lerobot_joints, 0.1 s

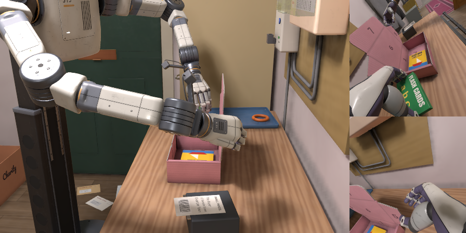R joints 58 27 -59 45 123 -55 -15, 685 -112 976, -31 76 -57, 93 36 -1, 30, tips 15 25 124, 21 69 125, 4 70 125, -13 70 121, -27 72 109. L joints 72 71 -110 115 57 -22 13, 440 246 892, 3 -2 -100, -68 73 -3, 95, tips 15 10 124, 21 -101 126, 4 -100 125, -13 -100 121, -28 -95 107. Torso joints 795. Base. Camera 976 -938 1331, -44 83 -34, 89 46 -2
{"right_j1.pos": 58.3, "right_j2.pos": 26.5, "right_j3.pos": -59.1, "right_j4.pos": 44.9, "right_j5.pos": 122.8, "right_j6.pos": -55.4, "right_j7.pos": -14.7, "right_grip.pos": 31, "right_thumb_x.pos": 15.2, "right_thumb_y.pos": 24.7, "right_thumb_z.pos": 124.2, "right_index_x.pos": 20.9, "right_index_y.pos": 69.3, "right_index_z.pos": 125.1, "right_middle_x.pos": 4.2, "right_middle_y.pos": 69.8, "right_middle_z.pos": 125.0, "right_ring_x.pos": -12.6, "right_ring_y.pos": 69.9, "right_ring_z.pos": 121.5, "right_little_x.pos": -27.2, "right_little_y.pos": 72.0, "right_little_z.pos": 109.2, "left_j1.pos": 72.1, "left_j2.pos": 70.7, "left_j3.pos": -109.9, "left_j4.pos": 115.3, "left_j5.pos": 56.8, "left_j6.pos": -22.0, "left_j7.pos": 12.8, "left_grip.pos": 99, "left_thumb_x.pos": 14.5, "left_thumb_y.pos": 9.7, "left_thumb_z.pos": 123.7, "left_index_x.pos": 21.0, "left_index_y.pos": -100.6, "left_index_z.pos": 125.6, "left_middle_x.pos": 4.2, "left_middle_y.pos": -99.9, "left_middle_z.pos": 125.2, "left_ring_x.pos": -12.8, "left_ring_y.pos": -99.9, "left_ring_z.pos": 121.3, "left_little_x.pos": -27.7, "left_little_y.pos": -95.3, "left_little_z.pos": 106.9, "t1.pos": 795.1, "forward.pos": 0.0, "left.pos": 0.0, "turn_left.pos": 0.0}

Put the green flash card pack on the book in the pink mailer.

{"right_j1.pos": 58.2, "right_j2.pos": 26.6, "right_j3.pos": -59.1, "right_j4.pos": 44.9, "right_j5.pos": 122.8, "right_j6.pos": -55.4, "right_j7.pos": -14.7, "right_grip.pos": 31, "right_thumb_x.pos": 15.5, "right_thumb_y.pos": 25.0, "right_thumb_z.pos": 123.8, "right_index_x.pos": 20.9, "right_index_y.pos": 69.7, "right_index_z.pos": 124.8, "right_middle_x.pos": 4.1, "right_middle_y.pos": 69.1, "right_middle_z.pos": 125.0, "right_ring_x.pos": -12.6, "right_ring_y.pos": 70.7, "right_ring_z.pos": 121.5, "right_little_x.pos": -27.2, "right_little_y.pos": 71.8, "right_little_z.pos": 109.2, "left_j1.pos": 76.3, "left_j2.pos": 60.6, "left_j3.pos": -112.4, "left_j4.pos": 111.2, "left_j5.pos": 62.6, "left_j6.pos": -22.8, "left_j7.pos": 8.7, "left_grip.pos": 83, "left_thumb_x.pos": 13.5, "left_thumb_y.pos": -6.7, "left_thumb_z.pos": 126.8, "left_index_x.pos": 20.2, "left_index_y.pos": -92.6, "left_index_z.pos": 127.3, "left_middle_x.pos": 4.3, "left_middle_y.pos": -93.9, "left_middle_z.pos": 125.4, "left_ring_x.pos": -12.6, "left_ring_y.pos": -96.5, "left_ring_z.pos": 121.9, "left_little_x.pos": -27.7, "left_little_y.pos": -95.3, "left_little_z.pos": 107.0, "t1.pos": 795.0, "forward.pos": 0.2, "left.pos": 0.1, "turn_left.pos": 0.0}
